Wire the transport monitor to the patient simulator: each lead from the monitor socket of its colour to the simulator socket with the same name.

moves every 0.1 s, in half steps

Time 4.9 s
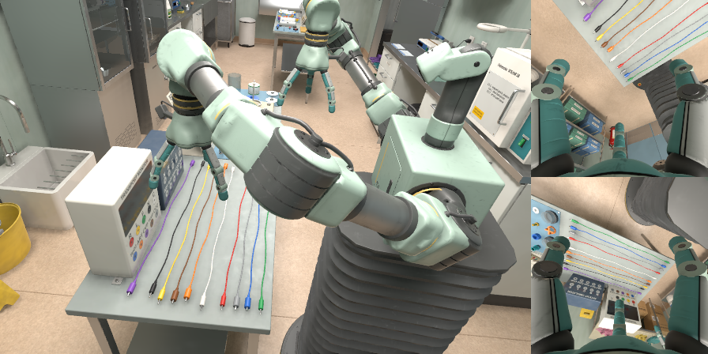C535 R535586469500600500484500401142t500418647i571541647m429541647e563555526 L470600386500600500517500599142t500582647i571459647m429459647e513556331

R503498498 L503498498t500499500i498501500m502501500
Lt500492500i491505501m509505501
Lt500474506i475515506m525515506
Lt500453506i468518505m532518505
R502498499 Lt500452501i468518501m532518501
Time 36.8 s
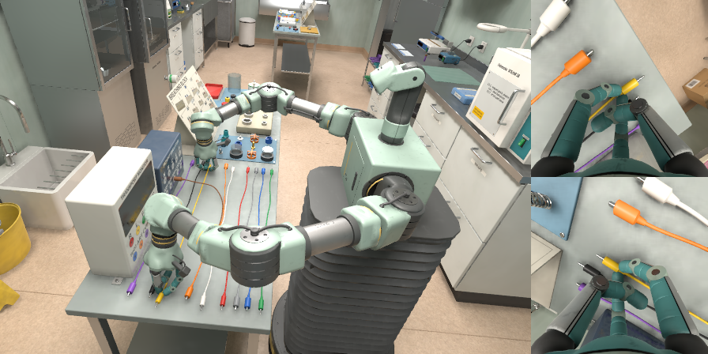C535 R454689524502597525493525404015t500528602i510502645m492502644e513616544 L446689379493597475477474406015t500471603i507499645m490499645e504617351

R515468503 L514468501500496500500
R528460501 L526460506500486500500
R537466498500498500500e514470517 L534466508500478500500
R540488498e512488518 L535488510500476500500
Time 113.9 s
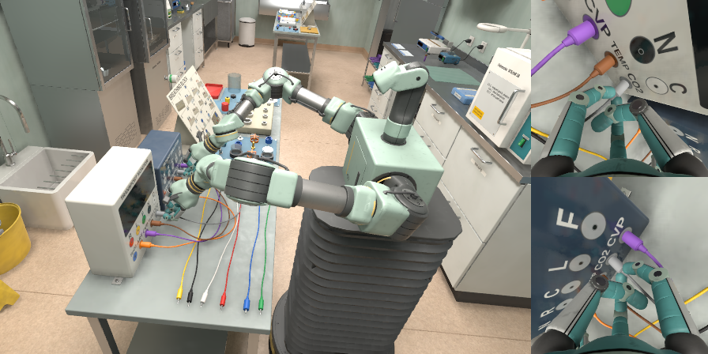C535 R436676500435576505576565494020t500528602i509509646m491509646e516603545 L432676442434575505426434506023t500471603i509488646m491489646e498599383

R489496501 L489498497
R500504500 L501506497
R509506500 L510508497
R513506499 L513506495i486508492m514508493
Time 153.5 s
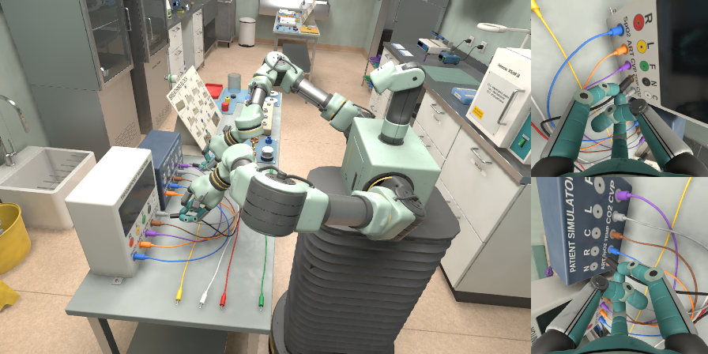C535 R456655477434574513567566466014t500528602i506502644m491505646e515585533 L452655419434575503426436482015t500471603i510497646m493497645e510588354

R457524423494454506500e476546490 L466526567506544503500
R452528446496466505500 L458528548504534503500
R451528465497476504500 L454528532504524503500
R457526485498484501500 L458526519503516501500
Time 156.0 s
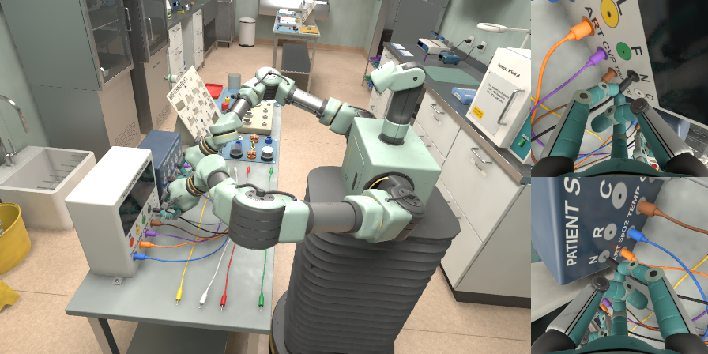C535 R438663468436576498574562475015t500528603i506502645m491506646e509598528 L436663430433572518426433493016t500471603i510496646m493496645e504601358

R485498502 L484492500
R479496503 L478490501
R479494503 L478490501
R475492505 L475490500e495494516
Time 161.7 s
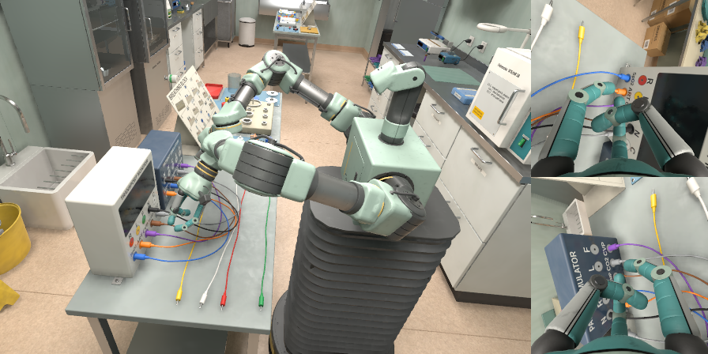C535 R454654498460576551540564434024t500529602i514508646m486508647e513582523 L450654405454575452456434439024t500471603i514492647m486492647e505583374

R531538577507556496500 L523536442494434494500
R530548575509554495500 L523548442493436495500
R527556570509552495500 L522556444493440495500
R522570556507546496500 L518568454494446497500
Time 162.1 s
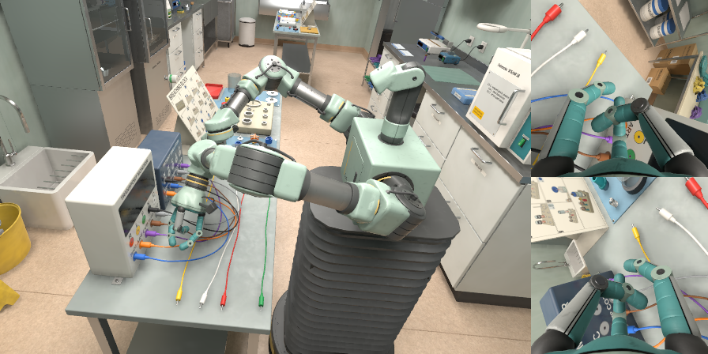C535 R460662512481575564518567428024t500528603i514508646m486508647e511587524 L454662394478573436480432429024t500471603i514492647m486492647e502589378

R517576543506540499500 L514576463495452496500
R511578528504532500500 L510576476496462497500
R508570518504524500500 L506570485496472497500
R506558510502516499500 L504556491497480499500
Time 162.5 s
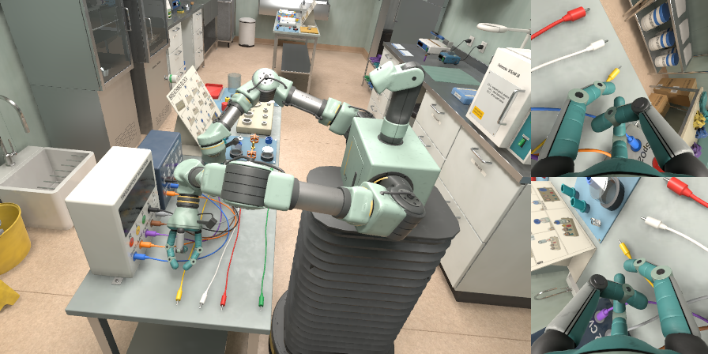C535 R462676518497573569503569428024t500528603i514508646m486508647e507598523 L456675389497572431497431428024t500471603i514492647m486492647e498600381

R506542506502512499500 L503544494500486500500
R504524503 L504524495
hold
hold
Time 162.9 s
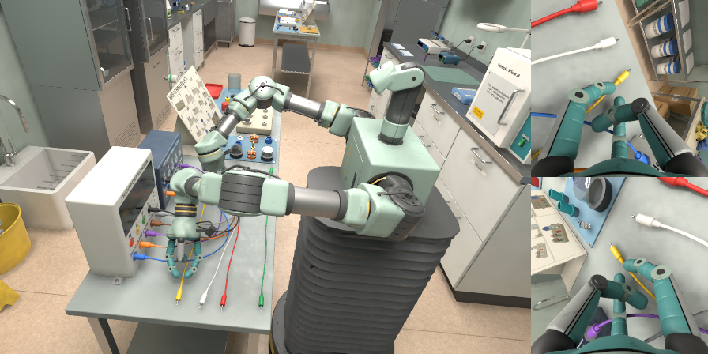C535 R463682519501572569499569428024t500528602i514508646m486508647e506603521 L456682388502572431502430428024t500471603i514492647m486492647e497605382

hold
hold
R501512513 L502512487
R500524525 L501526472500502500500
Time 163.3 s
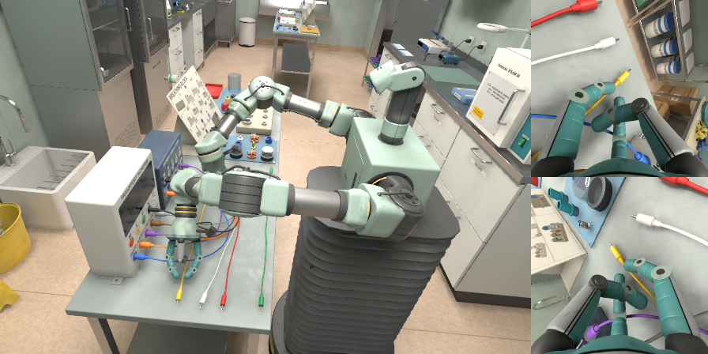C535 R463683520501572569500569428024t500528603i514508646m486508647e505603522 L456683387501572431502431428024t500472603i514492647m486492647e497605382

R502532533 L503534464
R502526529 L503528469
R503518521 L504518477
R503512514 L504512486
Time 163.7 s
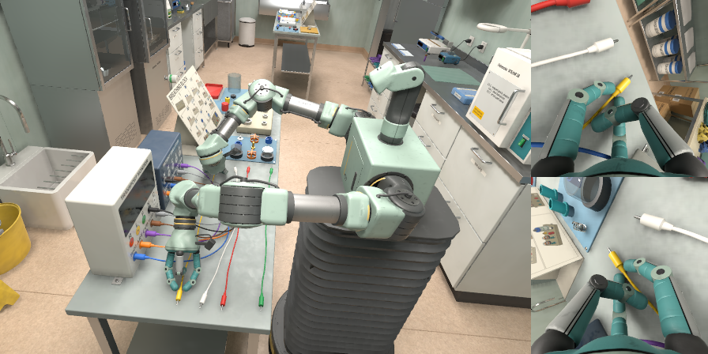C535 R463688524501572569500569428023t500528602i513507646m487507647e506607525 L456688382501572431501431428024t500471603i514493647m487492646e497609377

Rm500501500 Li499500500
Ri500501501
Ri501503503m499505501 Li500497500m500498501
Ri502504504m499506502 Li501495501m499496502
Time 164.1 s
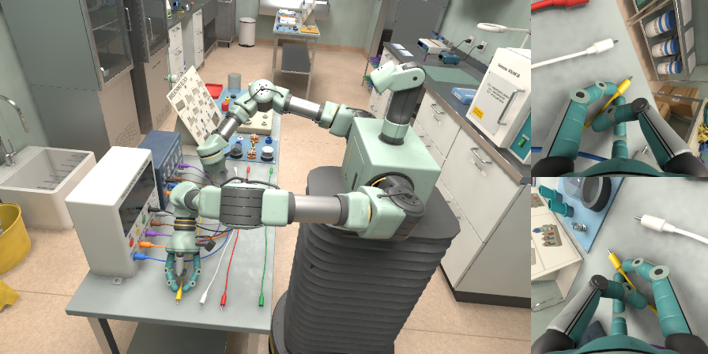C535 R463688525500572569500569428021t500528603i512505646m487506646e506608525 L456688381501572431501431428022t500471603i513494646m487494646e497610377

Ri503506504m498508502 Li502493501m499495502
Ri505509504m497510503 Li503492502m498493503
Ri506511503m496511503 L502502499i492500499m509502498
L502502499499500498500i481508490m519508490
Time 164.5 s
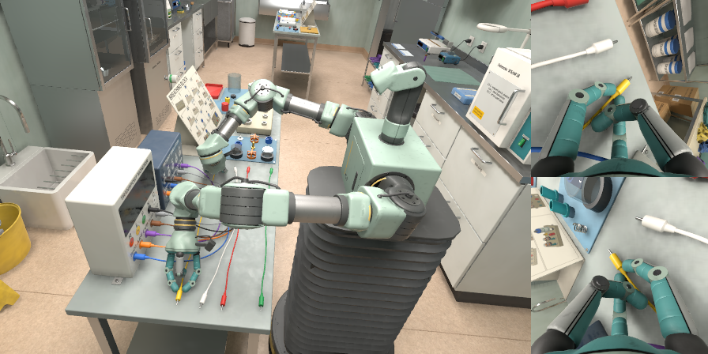C535 R463688525500572570499570428022t500528603i512507647m488508646e506607525 L456688381501572431501431428019t500472603i510494646m491494646e497609377

Lm517508491
Ri501501499m498500500 Li486504492m514504492
Ri502502499m497499501 Li488501494m513500493
Ri502503499m496499502 Li488500495m513500494
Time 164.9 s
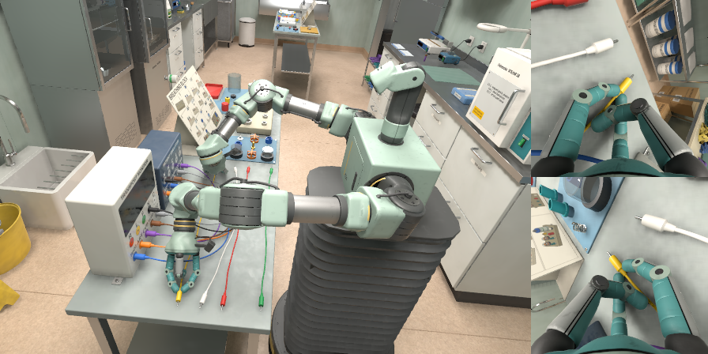C535 R463688525501572569500569428021t500528602i513506645m488505645e506608525 L456689381501572430500430428015t500471603i509497644m491498645e497610377

Ri503506500m495502503 L503496501
Ri504508502m494505504
Ri504509504m494509504
hold
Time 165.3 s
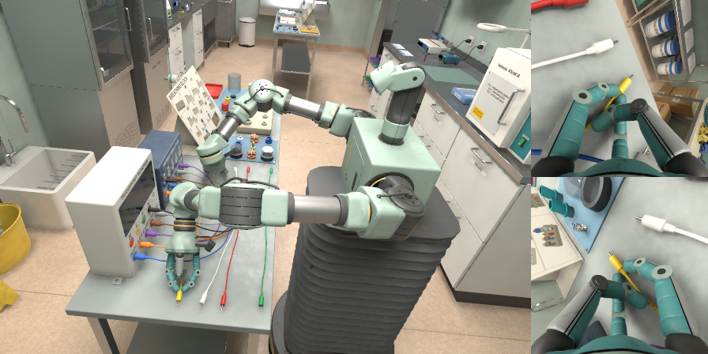C535 R463688525500572569499569428023t500528603i513508645m486505647e506607526 L456688381501572430501430428016t500472603i509496645m491497645e497610377

hold
Ri500500502m501503499
Rm502504498
Ri501500503m503506498
Ri492496499m511499497
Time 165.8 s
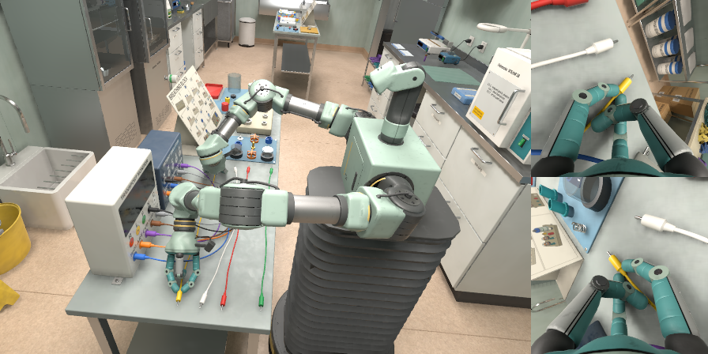C535 R463688525501572569500569428021t500528602i512505646m488507645e506608525 L456688381501572430501430428016t500471603i509496645m491497645e497610377

Ri479491488m523490487
Rm522489486
Rm523488483
Rm524490481
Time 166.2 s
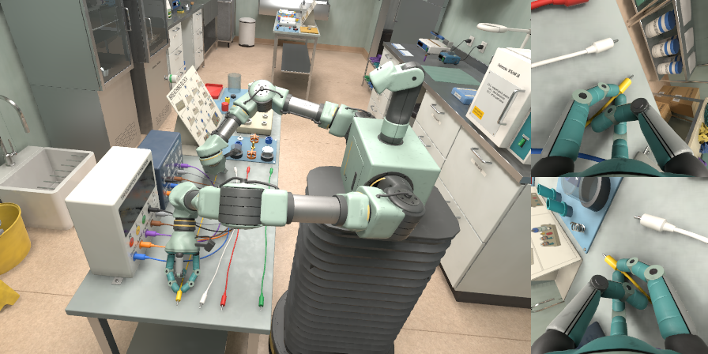C535 R463689525501572569500569428014t500528602i510498645m494501643e506608526 L456688381501572430501430428016t500471603i509496645m491497645e497610377

Ri481498490
Ri480499490m521494484
hold
hold
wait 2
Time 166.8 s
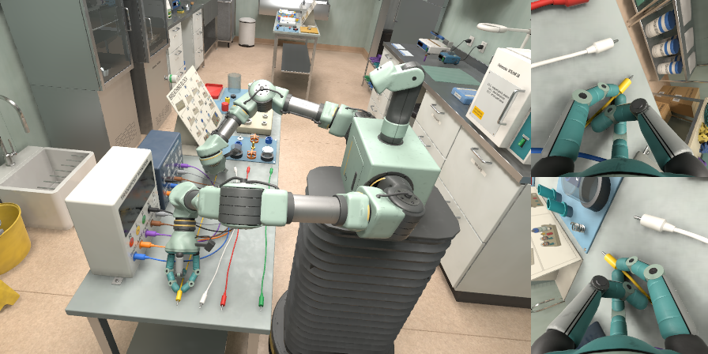C535 R463689525501572569500569428014t500528602i511497645m495500642e506608526 L456688381501572430501430428016t500471603i509496645m492497645e497610377

R513476499 L513476499
R529452498 L530454500
R556430494 L557432500
R584426490 L585428501
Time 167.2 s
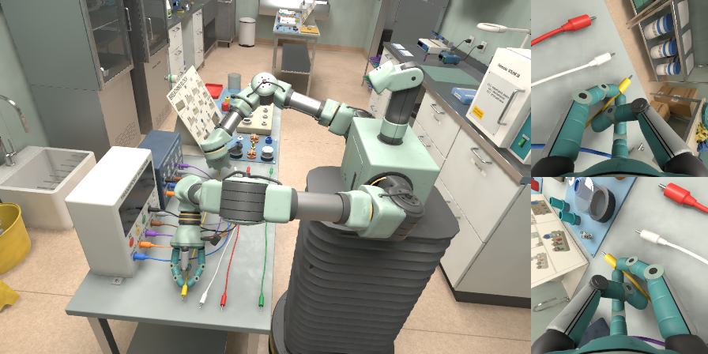C535 R468681524500572569500569428013t500528602i511497645m496500642e508602528 L462681382501572430501430428016t500471603i509496645m492497645e498604375

R615442489 L614442499
R634464490 L633462497
R647482489 L646482495
R645484489 L646484495
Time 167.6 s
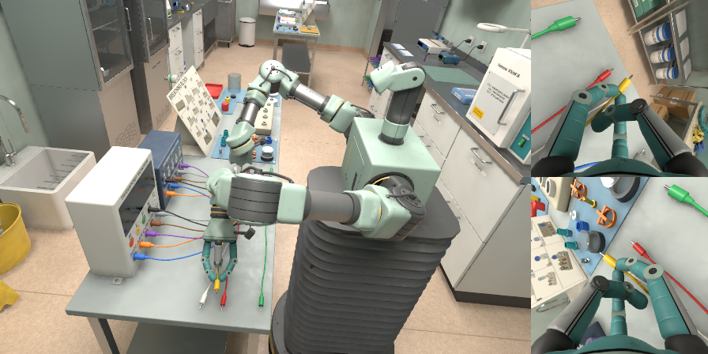C535 R491675522500572569500569428013t500528603i510496644m496500642e513593535 L484675381500572430501430428016t500471603i509495645m491497645e503595366

R626460488500500500500 L625462499500502500500
R592430485500496500500 L591430504500506500500
R528406485499486498500 L521406513500516500500
R466400484499476498500 L459402521501526497500
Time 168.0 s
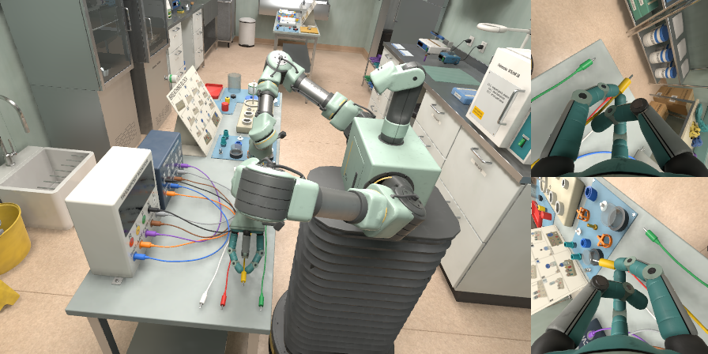C535 R504663520496572569503569428012t500528602i510494644m498502641e518586538 L497663382496572431497430428016t500471603i509495645m491497645e507588361

R421414485498464497500 L413416525501540497500
R407434485499456498500 L401438527499552498500
R416460485499448498500 L413462525500560500500
R431478483499446498500 L428478524500562500500
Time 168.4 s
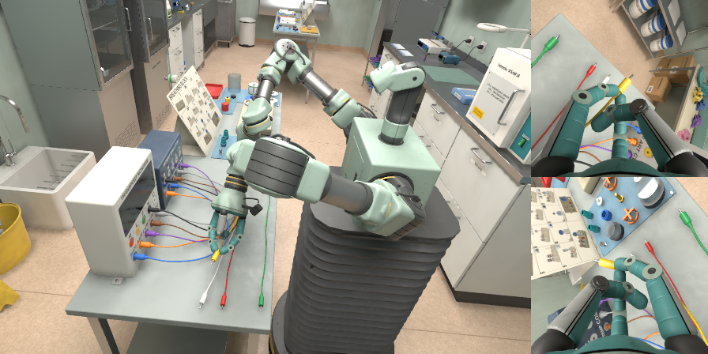C535 R488653517479573565523568431012t500528603i510494644m498502641e522575536 L480653387476572435474431433016t500472603i509495645m491497645e511577365

R442488482499444498500 L445488521500562500500
R446492482499444498500 L450492521500564500500
R446494482497444499500 L450494521501564502500
R445496483497446499500 L448496522503564501500
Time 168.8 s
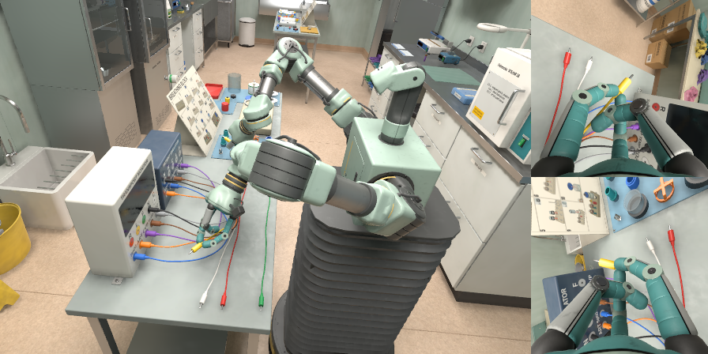C535 R477651514460574554546567442012t500528602i510494644m498502641e524575539 L470652391454572449450431447016t500471603i509495645m491497645e513576362

R445498480497446499500e509512529 L447498525503562501500
R444502478497446499500e507516528 L448502526500564500500
R445506471497444499500 L449506533500564500500
R447512466497444499500 L450512537500564500500
